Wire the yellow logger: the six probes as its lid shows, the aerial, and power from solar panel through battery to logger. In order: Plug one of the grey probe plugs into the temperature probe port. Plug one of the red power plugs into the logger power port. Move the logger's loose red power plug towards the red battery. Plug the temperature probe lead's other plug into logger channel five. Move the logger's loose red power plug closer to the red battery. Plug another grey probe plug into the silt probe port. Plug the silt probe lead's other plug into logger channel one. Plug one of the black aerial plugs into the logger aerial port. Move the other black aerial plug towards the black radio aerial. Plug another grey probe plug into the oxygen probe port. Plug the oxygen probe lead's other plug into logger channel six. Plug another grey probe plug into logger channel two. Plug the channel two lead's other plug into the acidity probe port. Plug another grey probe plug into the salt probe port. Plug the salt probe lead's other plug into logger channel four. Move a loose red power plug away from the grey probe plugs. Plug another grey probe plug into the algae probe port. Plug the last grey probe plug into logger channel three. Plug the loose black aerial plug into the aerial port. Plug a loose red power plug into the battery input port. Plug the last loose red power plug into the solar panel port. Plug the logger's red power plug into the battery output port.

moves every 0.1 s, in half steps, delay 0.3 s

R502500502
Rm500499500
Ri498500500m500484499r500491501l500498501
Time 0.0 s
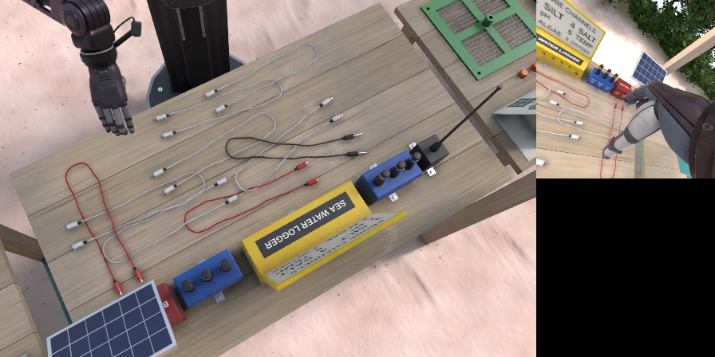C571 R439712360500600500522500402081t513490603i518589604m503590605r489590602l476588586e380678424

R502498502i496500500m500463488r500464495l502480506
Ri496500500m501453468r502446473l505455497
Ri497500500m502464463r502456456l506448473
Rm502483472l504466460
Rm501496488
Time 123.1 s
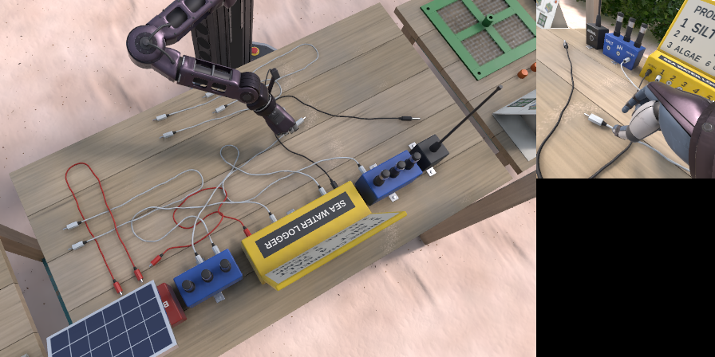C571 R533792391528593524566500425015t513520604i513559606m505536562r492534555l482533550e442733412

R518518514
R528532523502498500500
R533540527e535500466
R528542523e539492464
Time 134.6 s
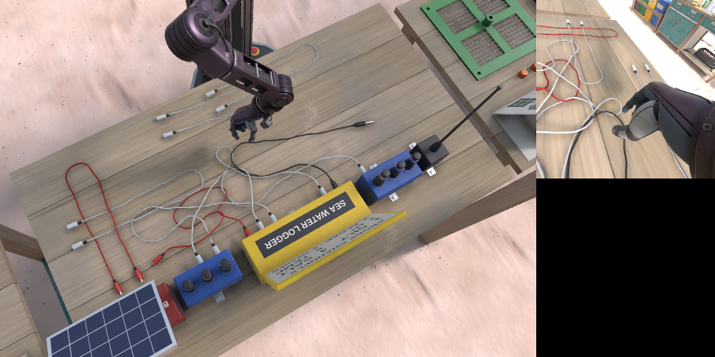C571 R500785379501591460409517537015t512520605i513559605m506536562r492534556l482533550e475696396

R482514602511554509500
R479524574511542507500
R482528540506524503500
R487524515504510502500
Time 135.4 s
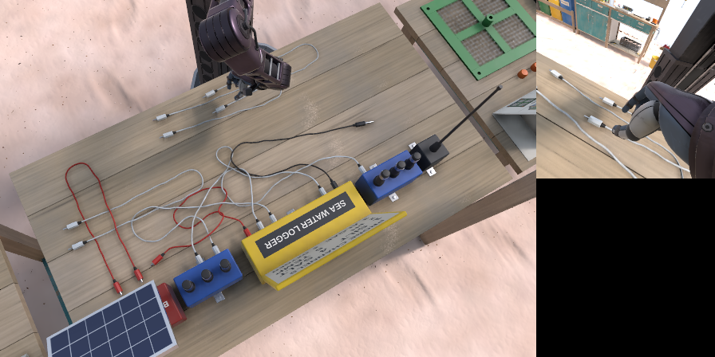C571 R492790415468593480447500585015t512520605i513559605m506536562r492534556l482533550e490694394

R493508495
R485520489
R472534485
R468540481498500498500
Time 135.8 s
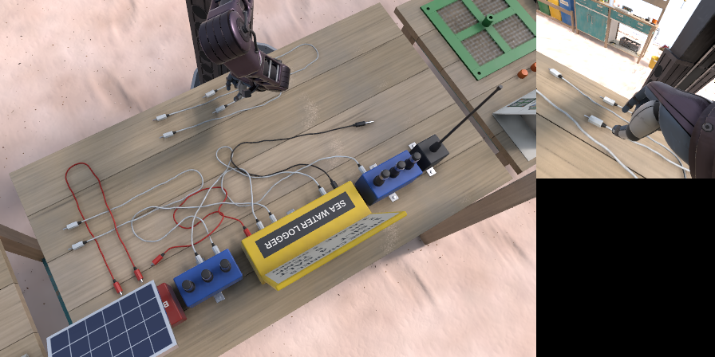C571 R492791415468593480447499585015t512520605i513559605m506536562r492534556l482533550e490695393

R470542483
R481538488
R489530495
R496520498t500506500i500495500
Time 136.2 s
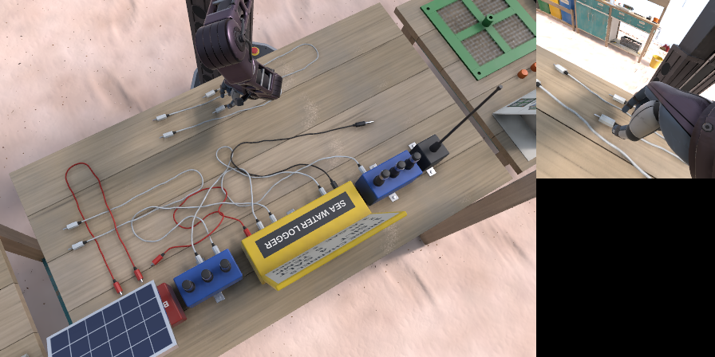C571 R486798411468593480447500585015t512520605i513559605m506536562r492534556l482533550e488699392

R500510502
R502504502t500506500i500495500
Rt500506500i500494500
Rt499506499i500495500
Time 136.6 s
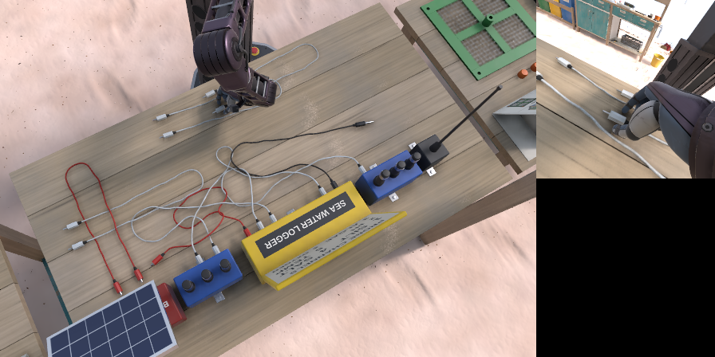C571 R484804410468593480447500585012t513522605i513557606m506536562r492534556l482533550e486705391

Rt499507499i500494500
Rt499503499i500498499
Rt501511496i502490496m500500499r500500499l500500499
Rt502519493i504482492m500500497r500500497l501500498
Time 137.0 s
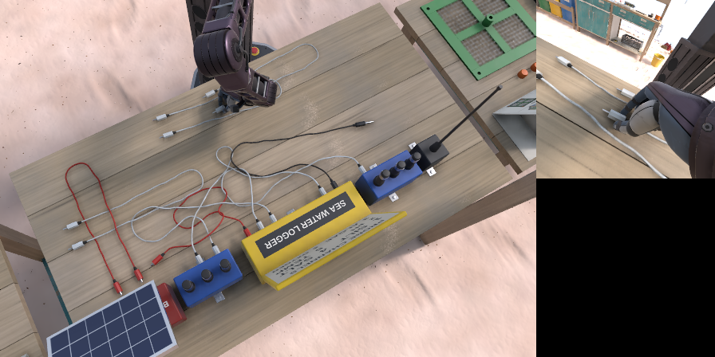C571 R484804410469593480447501585004t513527605i513551606m506536562r492534556l482533550e486705390

Ri503483493
Rt501511496i500489496m500500497l501501498
R500496502t501510497m500500497r500500498l501500498
R500490502r500500498
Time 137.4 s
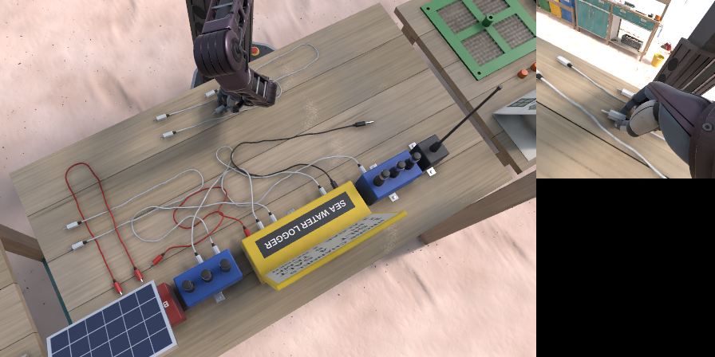C571 R484804410469593480447501585001t513529604i517550605m506536561r492534554l482533549e486705390

R500474502t502511497m500500497r500500498l500500498
R500458502
R502438500m500500497r500500498l500500498
R508430495500494500500
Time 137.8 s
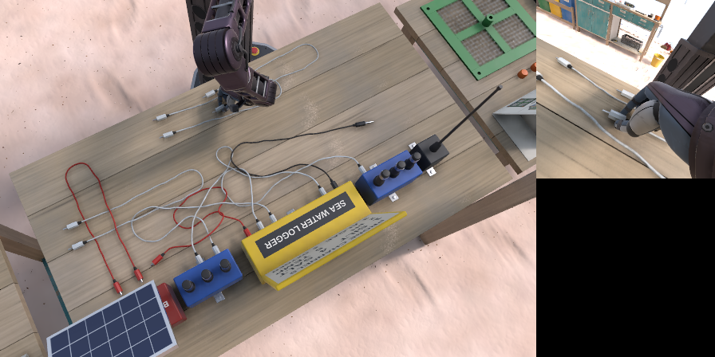C571 R484803410469593480447501585002t513528605i513550605m506536557r492534552l483533547e486704391

R524436478496482498500t501513496i502488496m500500498r500500498l500501498
R540452460491466495500t501515495i502486495m500501498r500501498e526452519
R560474436489450491500t501513496i502488496e539472510
R572490420487438489500t501511496i502489496l500501499
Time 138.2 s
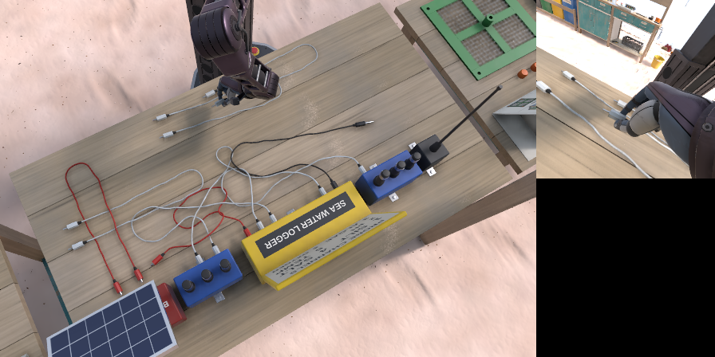C571 R485791409470593479445501583002t514528605i513550605m506536554r492533550l482533545e486694395

R581498409488432485500r500501499
R581498409488430483500t502512496i502488496
R579500410490430481500t502515495i502486495
R578500412492432481500t502517494i503484494r499501499e508500499
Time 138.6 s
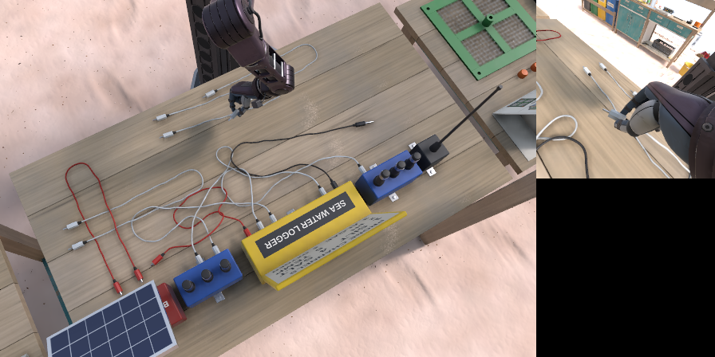C571 R497787395485592464420511559002t513529605i513550605m506537553r492534548l482534543e492687397

R574502414496436480500t502519492i503482492e498504498
R572502414498436482500t502521491i504479491e491508495
R572502414500436482500t502523490i504477489e483516492
R572502414500438482500e485520489
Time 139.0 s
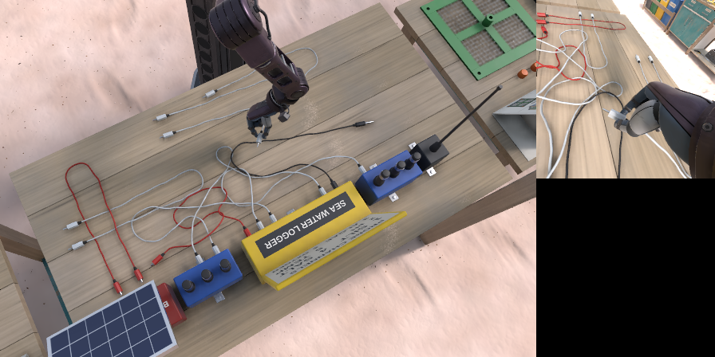C571 R514787377515590459404523518002t514529604i514550605m506537553r492535547l482535543e496687397

R568504417502440482500
R564508421502444484500
R553514430503458486500
R541522444503472492500
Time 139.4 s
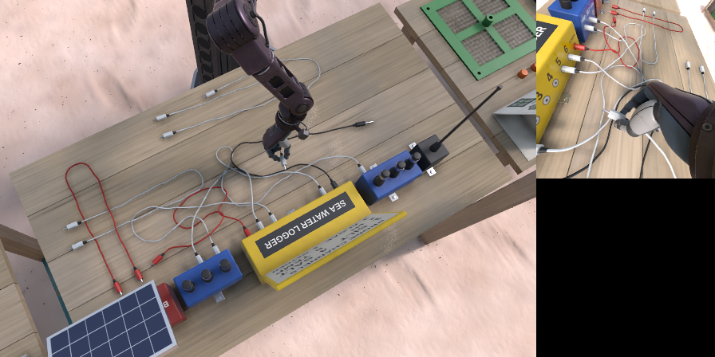C571 R528787361540587472409535478002t513530604i514550605m506537553r491536547l482535543e494689396

R528528459502486496500
R521530470
R512524481t504522490i503477489
R507516487t503516494i501483493r500501500
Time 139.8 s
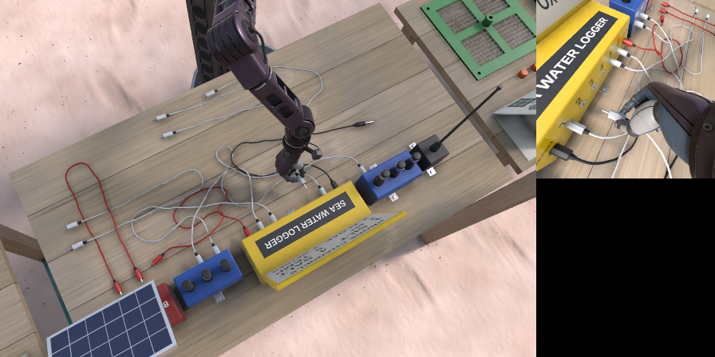C571 R539790349552585486420542457001t513530604i515550605m506537553r491536547l482535543e494696392

Rt503510497i501489496
R502502500
Rt501510497
Rt500511497
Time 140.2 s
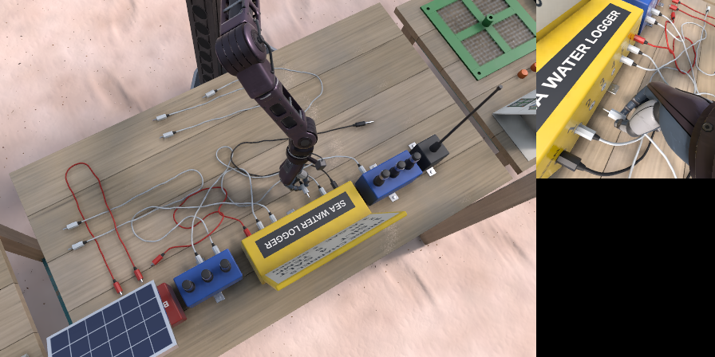C571 R541795345552584487421542456002t514529604i513550605m506537553r491536547l482535543e498701391

hold
R502500498500496500500
R509504489500490500500
R513506485500488500500
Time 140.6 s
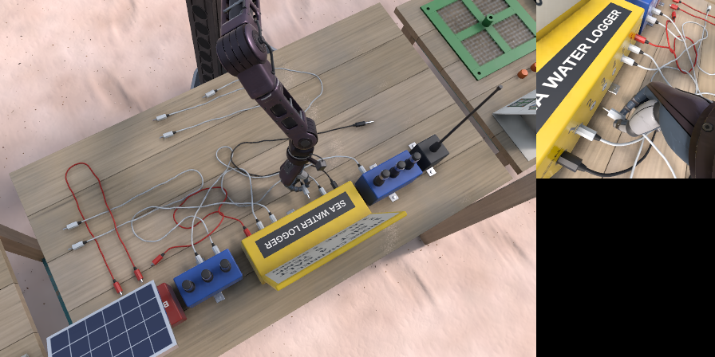C571 R541795345552584486421542456003t515528605i514550605m506537553r491536547l482535543e499702390

R511504485
R507500489
R505498493
R505496493500500500500
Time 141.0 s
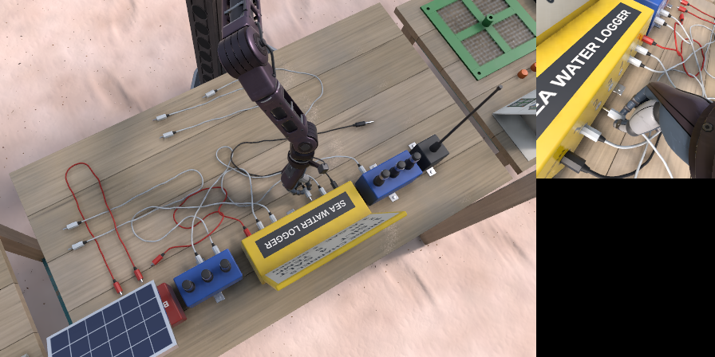C571 R543796342553584490423542452003t515528605i514550605m506537553r491536547l482535543e500703390

R503498492
R501498494
hold
R504498500t502514495i502487495
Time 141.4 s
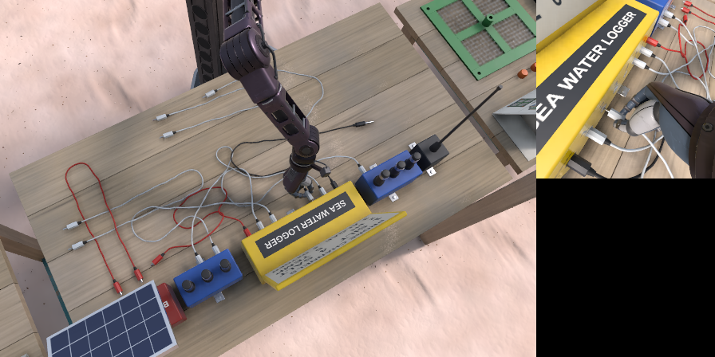C571 R544796340553584490423542451003t515528605i514550605m506537553r491536547l482535543e501705390

Rt502516494i502485494
Rt503518493i503482493
Rt503523490i504477489
R508498495t505533482i506467480
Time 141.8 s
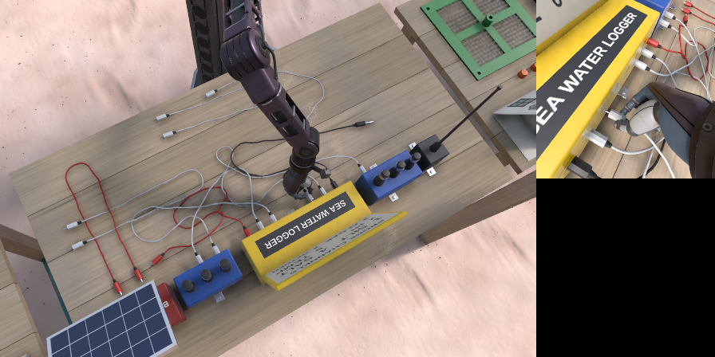C571 R544796340553584490423542452002t514529605i514550605m506537553r491536547l482535543e501705389

R513496491t505535479i504464476
R517496488
R517496486t507535479i508465477
R519496486i508465478
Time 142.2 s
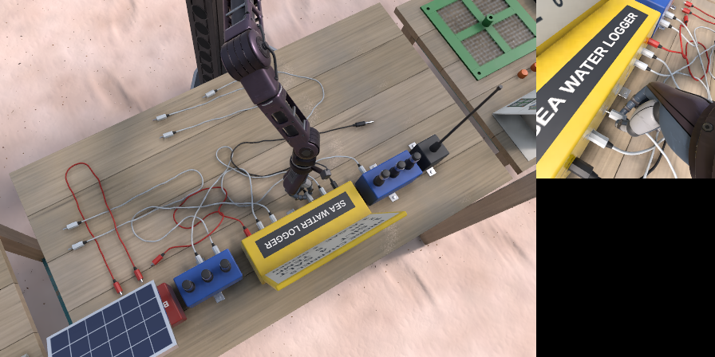C571 R544796339553584490423542452001t512530604i514550605m506537553r491536547l482535543e501705389

R520496484t508533480
R517498488
Rt509533481i509464477
Rt507533480i508463477
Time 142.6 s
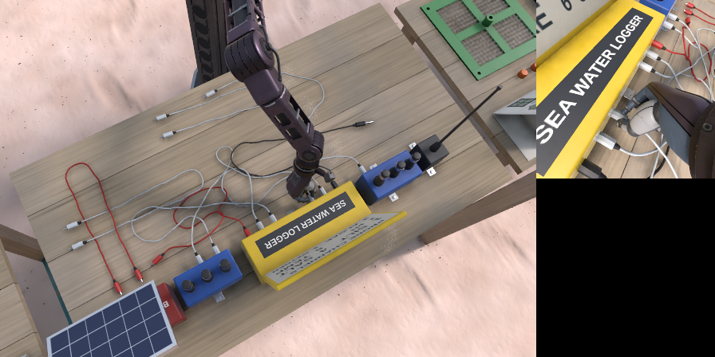C571 R546796337552585490423542452000t511532604i513551605m506537553r491536547l482535543e503707389

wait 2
R506498497t504518492i504479491
R498498504500500500500t501500500i500499500
R498498504t501498500i500502500
R498496504t501496500i500504500
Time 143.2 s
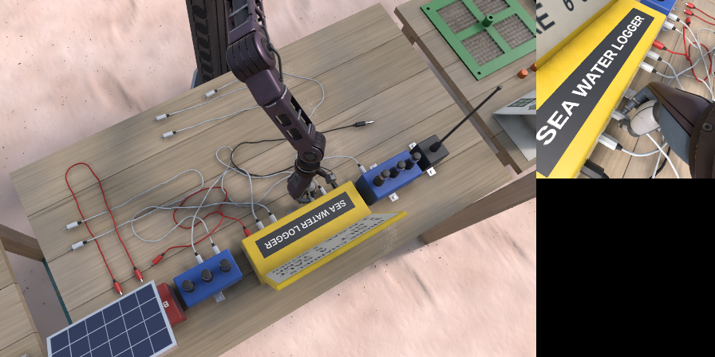C571 R547796337552585490423542452000t509532603i513552605m506537553r491536547l482535543e504707389

R497486508t501490500i500507499m500500502r500500501l500500501
R493472513t502490500i500507499m500500505r500498505l501498502
R488454523t502493501i500504500m499500506r500499503l500498504
R483442532i500499500m499500505r500498505l500499503
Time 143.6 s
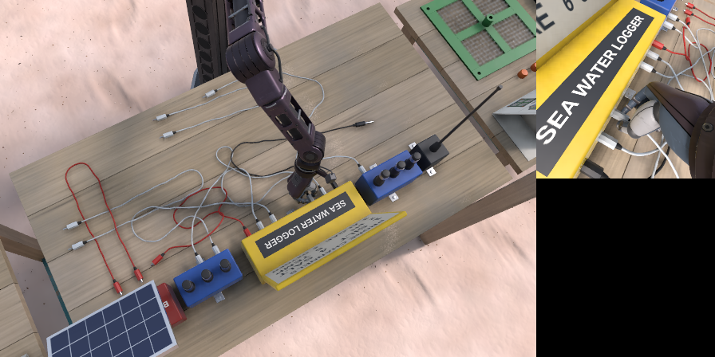C571 R547795337552585490423542452005t510529603i513556606m506537553r491536547l482535543e503706389

R483446532m500500504r500500503l500500502
R486462525m500500502l500501503
R493482515m500500502r500500502
R497492506500500500500l500500501
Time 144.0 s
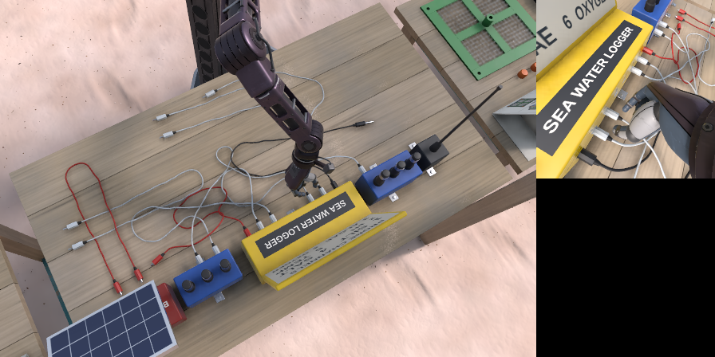C571 R544786341552585490423542452016t512520604i513560605m505537559r491534552l482533546e498701391

Rl501500501
Rm500500501r500500501
Rm500500501
Rl500499501 B496500500
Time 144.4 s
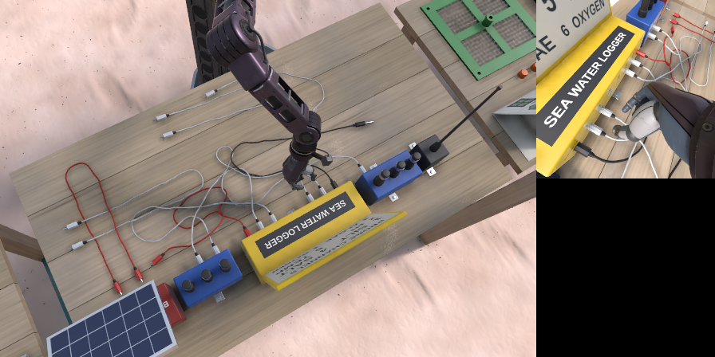C571 R543783343553585490423542452015t512520604i513559605m505537561r492534554l481534549e494697392

Rm500500501r500499501 B483501500
R498498504 B467501501
B454501501
B451501501
B457501500
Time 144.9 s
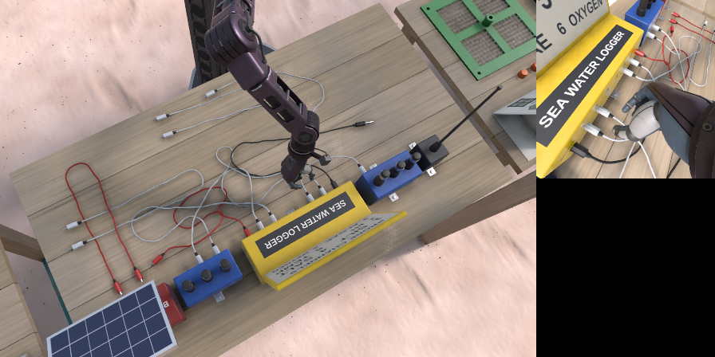C571 R540784345552585490423542452015t512520604i513559605m505537562r492534555l482533550e492697394

R506502499 B472500500
hold
hold
hold
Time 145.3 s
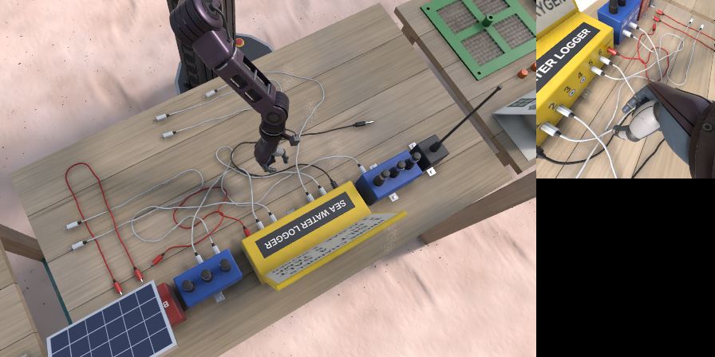C571 R523782356553584490423543452015t512520604i513559605m505537562r492533556l482533550e476697403

hold
hold
hold
hold
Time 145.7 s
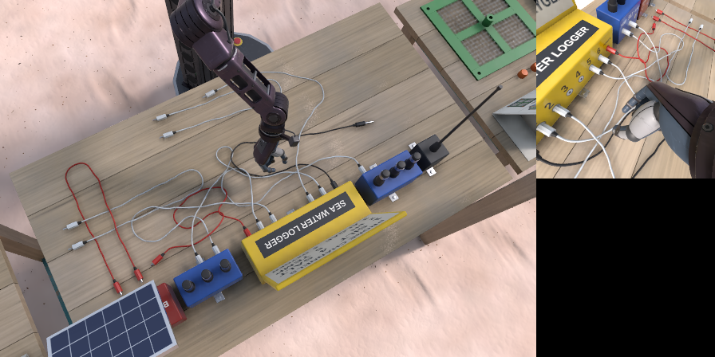C571 R524783356552585490423542452015t512520604i513559605m505537562r492533556l482533550e474697405

hold
R494500517498508502500
R486500538496520504500
R473500567495538511500
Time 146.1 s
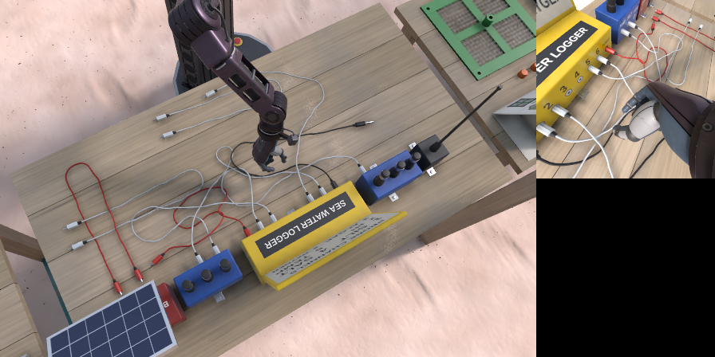C571 R523783356553584490423542452015t512520604i513559605m505537562r492533556l482533550e474697405

R463500592495552515500
R453504609496562519500
R449504618496568519500e525484510
R448506620498570520500e522498502
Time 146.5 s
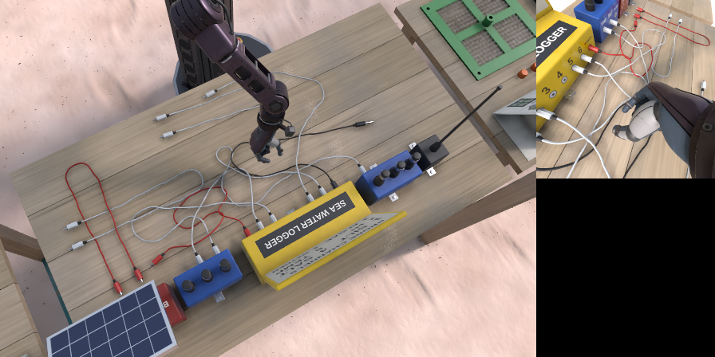C571 R519783364546586480414538465015t512520604i513559605m505537562r492533556l482533550e476693406

R448504620500572520500e528500501
R447504618504572522500
R448504620506572521500
R445506618510572519500
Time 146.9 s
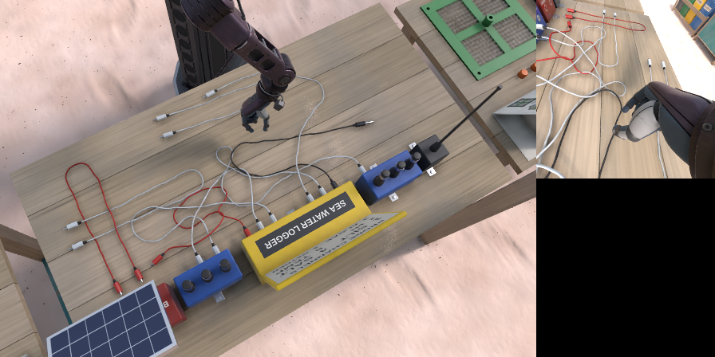C571 R508784386522590462404526506015t512520604i513559605m505537562r492533556l482533550e481688409

R445506616510570517500
R447508610512568517500
R448510602514564515500
R454518581513552511500
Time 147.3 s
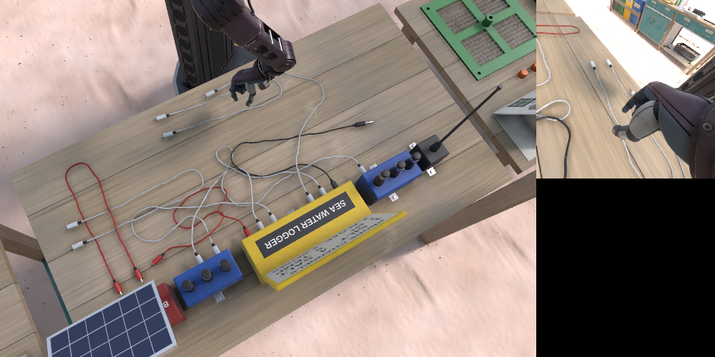C571 R497785408492592462415513551015t512520604i513559605m505537562r492533556l482533550e487688409

R461526554511538507500
R475526527506520503500
R485522510
R496512500500502500500
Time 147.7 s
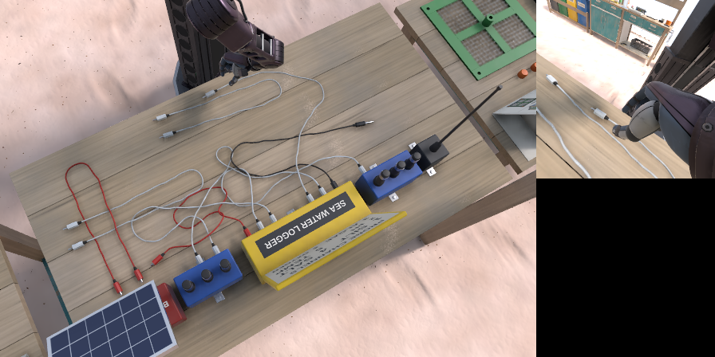C571 R487788426471593475439502579015t512520604i513559605m505537562r492533556l482533550e484692407

hold
hold
R500500502
hold
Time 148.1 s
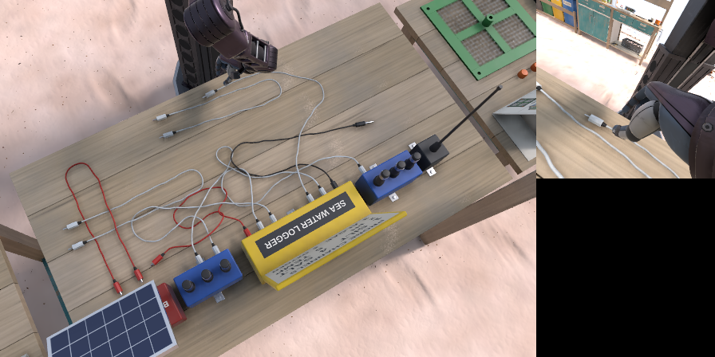C571 R484792427469593479444500583015t512520604i513559605m505537562r492533556l482533550e482696405

R496504500t500503500i500498500
R489512495t501511498i501490498m500500498r500501498l501501499
R479524488500502500500t500504499i500496499m500500499r500500499
R468536483500504500500t501512497i501489497m500500498r500500498l500500498
R466542481t500501500i500500501m500500501r500500501l500500501
R473540487t501508498i501493498m500500499r500500499l500500499
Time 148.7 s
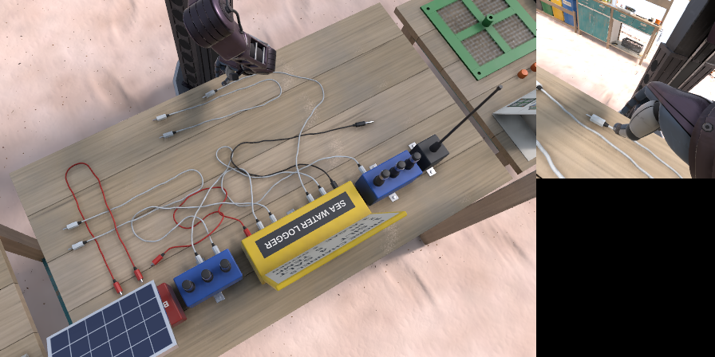C571 R482793427469593479444500583007t513526604i513554604m505537561r492534555l482533550e482697405

R485534491t499492502i499507502m500500502r500500501l500500501
R494524497r500500501
R498514500t499491502i499507502
Rt500495501
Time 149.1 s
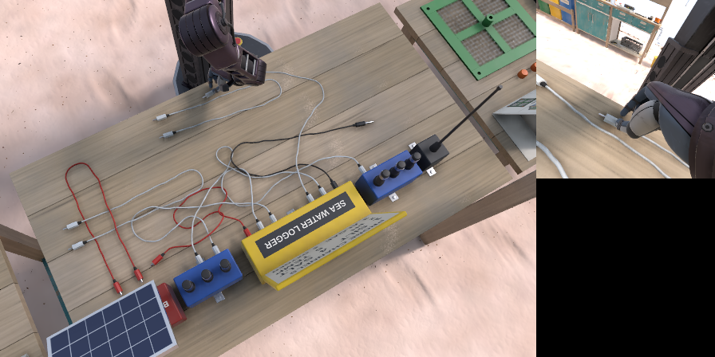C571 R476801423468593480446500584000t513532602i514549603m505537561r492534554l482533549e479702403

Rt500498500
R500500502
Rt500506500i500495500
Rt500505500
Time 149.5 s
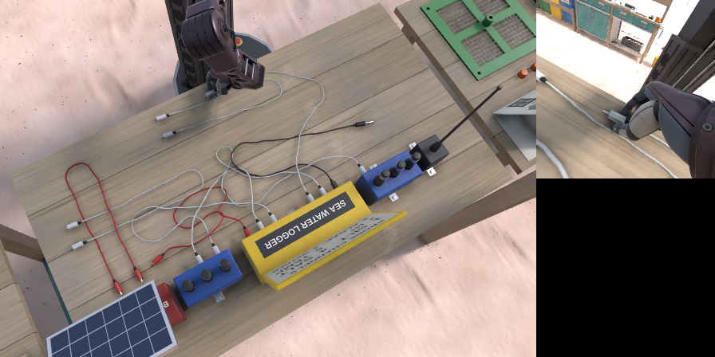C571 R476804423468593480446500584011t513522605i513556605m505537563r492534556l482533550e479705402

Rt500505500i500495500
R500502502t500505500i501495500
Rt500505500i501495500
Rt500504499i501495499
Rt500513495i502487495m500500498r500500498l501500499
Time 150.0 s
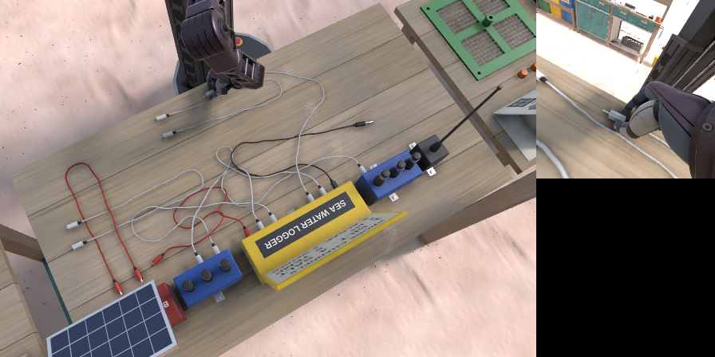C571 R476804423468593480446500584005t513526605i513551606m505537563r492534556l482533550e479705402

R500502500t501522491i503479490m500500497l501500498
R500498502t502524489i504479489r500500497
R500494502t502525489i503478489m500500497l501500498
R500482502t502521492i501481491m500500497r500500498l500500498
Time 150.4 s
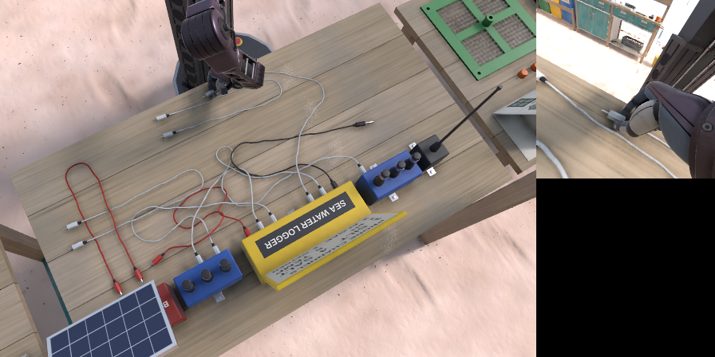C571 R476804423468593480446500584003t513527605i514548605m505537562r492534555l482533549e479705402

R500466502t503513496i502487495r500500498l500500498
R500446502500502500500t503511497i500489496m500500497r500500498l500500498
R500430504r500500498
R500432502t503513496i500488496m500500498r500500498l500501498
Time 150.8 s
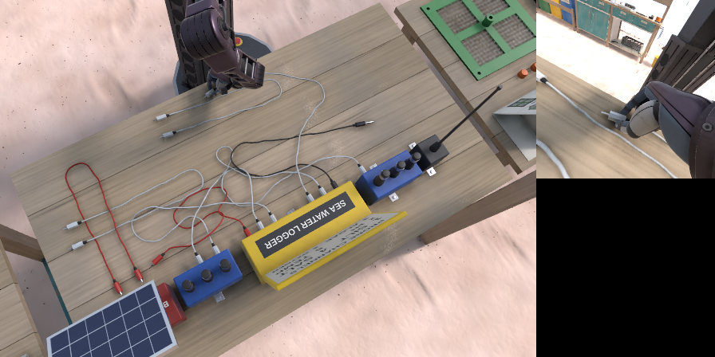C571 R476803423468593480446500584002t512528604i515549605m505537558r492534552l483533547e479704402

R500446502t503516495i503486495m500500498r500500498
R500468502t503518494i503484494m500500498r500501498l500501498
R500484502t502515495i503485494
Rt501511497i501488496m500501498l500501499
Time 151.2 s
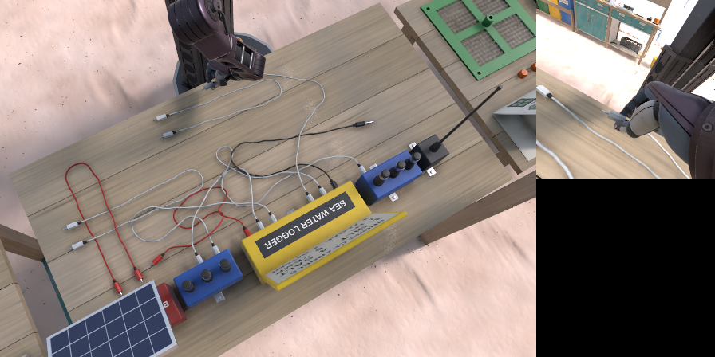C571 R476791423469593480446500584003t513527604i513549605m505537555r492533550l482533545e473694406

Rr500501499
hold
hold
hold
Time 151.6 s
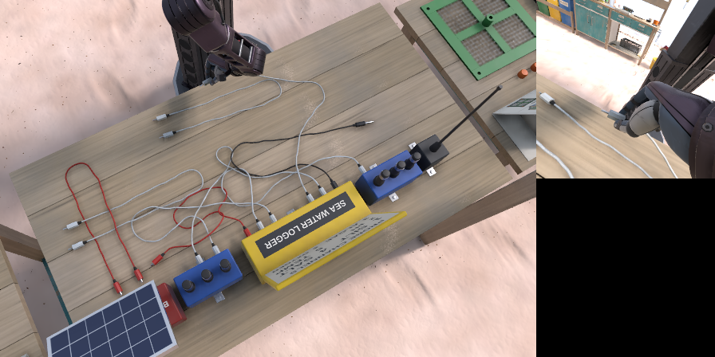C571 R476787423468593480447500585002t514528604i515549606m505537553r492534548l482534543e472691408

R502500500i501489496r499501499
hold
hold
hold
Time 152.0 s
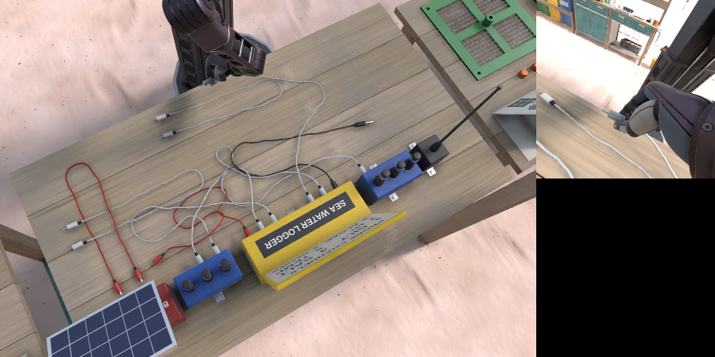C571 R476787423468593480447500585003t514528605i514549606m505538552r492535547l482535543e472691408

R500500502 B504500500
B514501500
B529502501
B544503502
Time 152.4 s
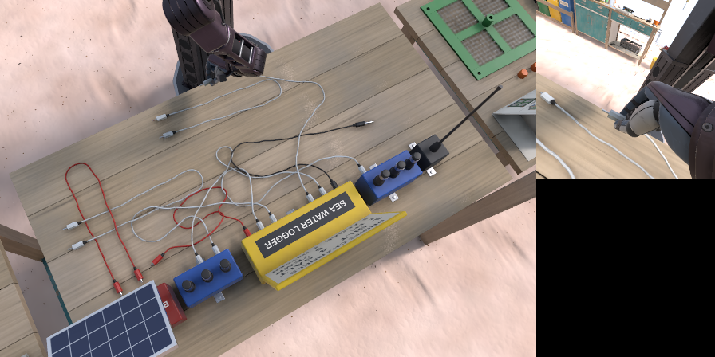C571 R476787423468593480447500584003t514528605i513549606m505538552r491536547l482535543e472691407

B555504502
R508502497 B560504502
B561504502
B557504502
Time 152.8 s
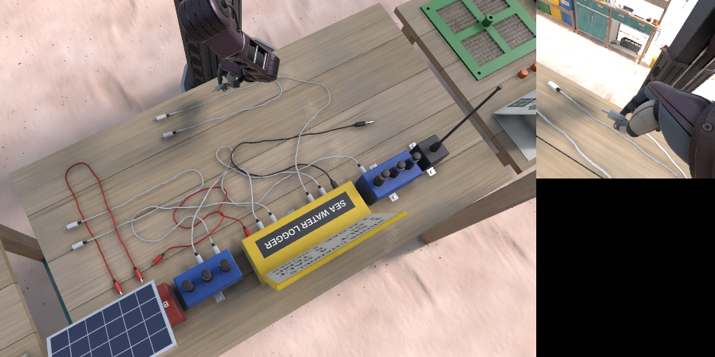C571 R488787417469593480446500584003t514528605i513549606m505538552r491536547l482535543e482691403

B548504501
B536503501
B522501501
hold
